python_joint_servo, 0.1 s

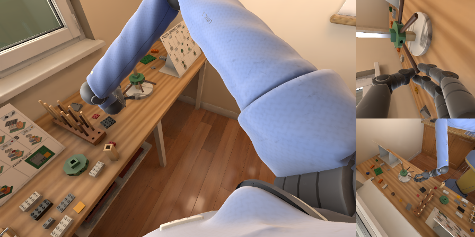R joints 106 6 -131 108 -71 -52 32, 870 -6 104, 85 -12 -52, -50 17 -85, 0, tips 0 -11 175, 15 13 178, -15 2 175. Torso joints 586. Base. Camera 128 -34 688, 59 -26 -76, -40 -91 0
arm.servo_j([1.842, 0.096, -2.279, 1.878, -1.248, -0.904, 0.564])
arm.gripper.move(0.000)
arm.move_thumb(0.000, -0.011, 0.175)
arm.move_index(0.015, 0.013, 0.178)
arm.move_middle(-0.015, 0.002, 0.175)
torso.move(0.586)
base.move(0.000, 0.000, 0.000)

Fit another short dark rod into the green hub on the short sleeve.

arm.servo_j([1.841, 0.097, -2.283, 1.873, -1.244, -0.912, 0.560])
arm.move_thumb(0.000, 0.000, 0.171)
arm.move_index(0.015, -0.004, 0.171)
arm.move_middle(-0.015, 0.000, 0.173)
